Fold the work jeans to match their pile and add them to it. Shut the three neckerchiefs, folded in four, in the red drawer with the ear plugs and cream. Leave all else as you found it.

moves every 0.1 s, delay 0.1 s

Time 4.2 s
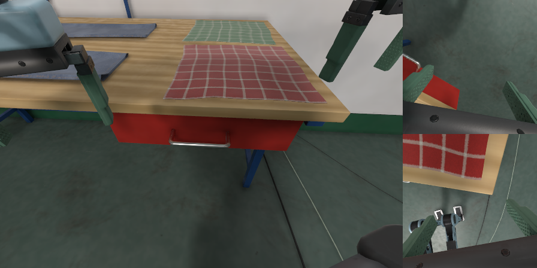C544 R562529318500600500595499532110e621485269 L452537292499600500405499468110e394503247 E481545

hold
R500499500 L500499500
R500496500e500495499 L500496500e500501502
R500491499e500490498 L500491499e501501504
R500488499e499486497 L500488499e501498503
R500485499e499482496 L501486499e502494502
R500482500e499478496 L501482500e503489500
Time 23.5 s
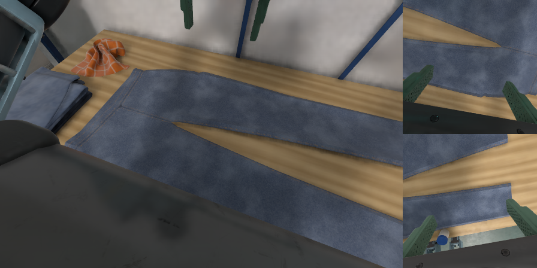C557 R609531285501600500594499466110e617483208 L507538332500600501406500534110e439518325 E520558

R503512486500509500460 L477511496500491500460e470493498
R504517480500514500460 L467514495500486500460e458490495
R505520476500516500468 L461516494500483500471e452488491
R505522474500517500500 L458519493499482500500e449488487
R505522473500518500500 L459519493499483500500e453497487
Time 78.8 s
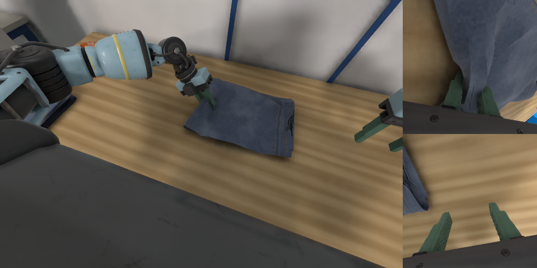C557 R599582299500600500594500466059e633544232 L507612354554582481577443472019e415556323 E520558

L501502500500500500490
L500502500500500500490
L502496499501500503500
L505488498502500505500
L508479497502500507500e509481505
L511473496502500507500e512477506
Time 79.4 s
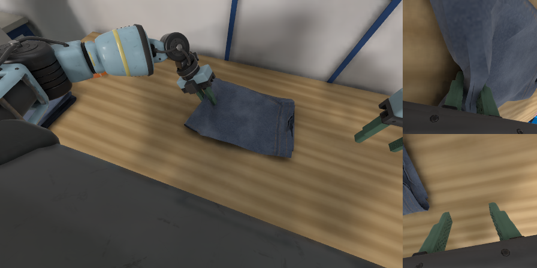C557 R599582299500600500594500466059e633544232 L509608354549585482580448471018e417551324 E520558

L513472495503500506500e514478506
L514472494502500506500
L515473494502500506500
L517474494502500505500
L518474494502501504500
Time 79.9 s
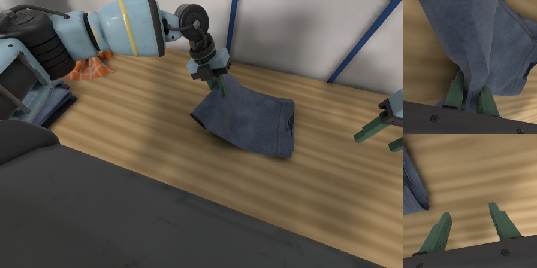C557 R599582299500600500594500466059e632544232 L517593351539591486586459469018e426540327 E520558

L518475494501501504500
L519476493501500504500
L519476492502500504500
L517477493502500504500
L516479494501500503500
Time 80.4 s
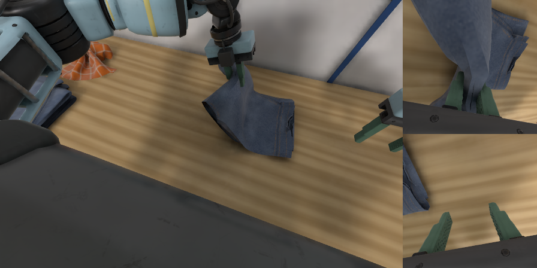C557 R599582299500600500594500466059e632544232 L527580347532594489589466468018e438532327 E520558

L513483495501500502500
L509487497501500502500
L504493498
hold
hold
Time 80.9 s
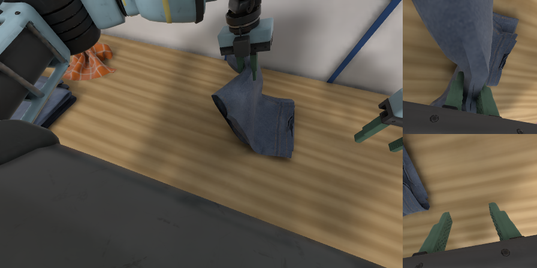C557 R599582299500600500594500466059e632544232 L531575346529595490589469468018e443528327 E520558

hold
hold
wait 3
L506493498501500501500
L513485495
L520478492503500502500
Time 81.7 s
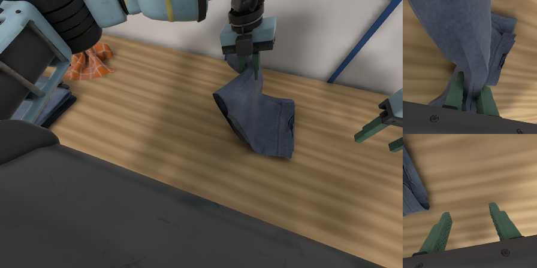C557 R599582299500600500594500466059e633544232 L534572345528595490590470467018e446527326 E520558

L523474490504499503500
L524470490504499503500
L521469490504500503500
L518467491505500503500
L515464492505499503500
